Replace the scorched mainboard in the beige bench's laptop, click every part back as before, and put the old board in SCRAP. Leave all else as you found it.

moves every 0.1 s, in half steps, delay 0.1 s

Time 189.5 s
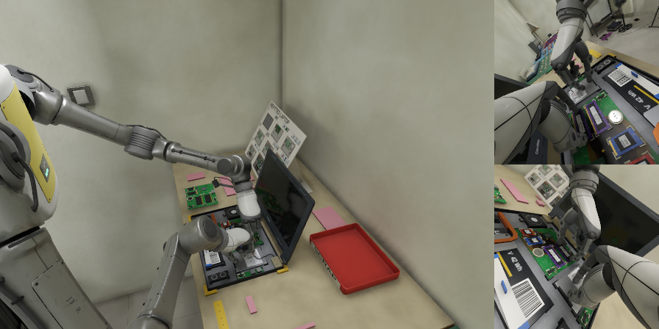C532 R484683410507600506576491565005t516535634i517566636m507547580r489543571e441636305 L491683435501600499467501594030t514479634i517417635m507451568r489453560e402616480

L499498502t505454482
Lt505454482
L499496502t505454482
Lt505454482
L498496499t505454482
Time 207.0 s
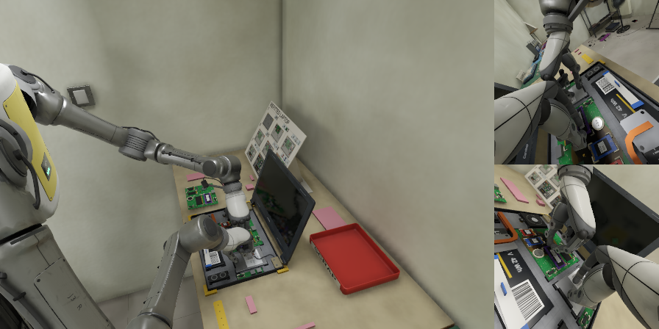C532 R484683411507600505575491565005t516535634i517566636m507547580r489543571e441635305 L482683434501600499467501594005t515475633i521456623m507451568r489454561e394619485

L501486474t503461485
L500480476t503461485
L500482476t503461485
Lt503462486
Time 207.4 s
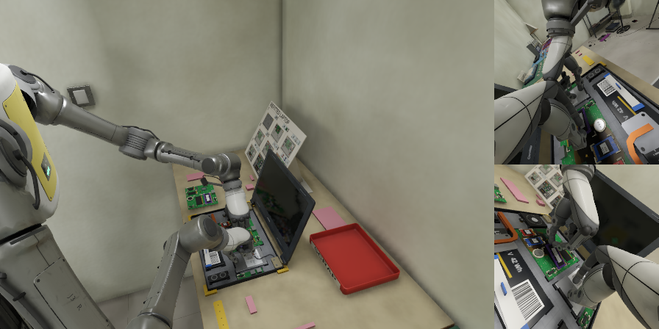C532 R484683411507600505575491565005t516535634i517566636m507547580r489543571e441635305 L482680434501600500467501594003t515473632i521456623m507451568r489454561e394619485

Lt503463486
Lt503463486
Lt503463486
L500502476t503463487
Lt503463487
